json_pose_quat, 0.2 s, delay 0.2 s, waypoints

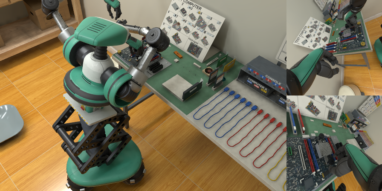R 396 64 924, 0 0 -100, 65 -76 0, 20, tips 15 23 124, 15 71 125, 7 44 74, -10 39 64, -22 39 59. L 455 364 1025, 1 0 -100, -49 87 0, 13, tips 15 -33 125, 24 -61 126, 7 -61 126, -10 -41 66, -21 -39 59. Base. Camera -416 -951 1964, 44 51 -74, 76 -65 -1
{"right": {"position": [0.396, 0.064, 0.924], "rotation": [0.002, -0.939, -0.344, 0.001], "gripper": 0.020, "thumb": [0.015, 0.023, 0.124], "index": [0.015, 0.071, 0.125], "middle": [0.007, 0.044, 0.074], "ring": [-0.010, 0.039, 0.064], "little": [-0.022, 0.039, 0.059]}, "left": {"position": [0.455, 0.364, 1.025], "rotation": [0.005, -0.254, 0.967, -0.001], "gripper": 0.013, "thumb": [0.015, -0.033, 0.125], "index": [0.024, -0.061, 0.126], "middle": [0.007, -0.061, 0.126], "ring": [-0.010, -0.041, 0.066], "little": [-0.021, -0.039, 0.059]}, "base": [0.000, 0.000, 0.000]}

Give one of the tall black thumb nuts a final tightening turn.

{"right": {"position": [0.397, 0.065, 0.948], "rotation": [0.004, -0.937, -0.349, -0.003], "middle": [0.007, 0.044, 0.075], "ring": [-0.010, 0.040, 0.065], "little": [-0.021, 0.039, 0.059]}, "left": {"position": [0.455, 0.365, 1.024], "rotation": [0.007, -0.259, 0.966, -0.003], "gripper": 0.014, "thumb": [0.015, -0.032, 0.125], "middle": [0.007, -0.060, 0.126], "little": [-0.021, -0.040, 0.059]}, "base": [0.000, 0.000, 0.001]}
